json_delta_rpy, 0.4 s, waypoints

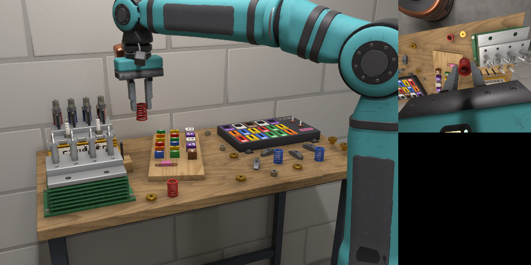R 587 262 241, 0 0 -100, 8 100 0, 28. Base. Camera -335 613 531, 82 -46 -35, -49 -87 0

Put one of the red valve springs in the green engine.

{"arm": {"position": {"x": 67.8, "y": 158.6, "z": 27.9}, "rotation": {"roll": 0.0, "pitch": 0.0, "yaw": -3.3}, "grip": 0.00}, "base": {"forward": -0.2, "left": 0.1, "turn_left": 0.0}}
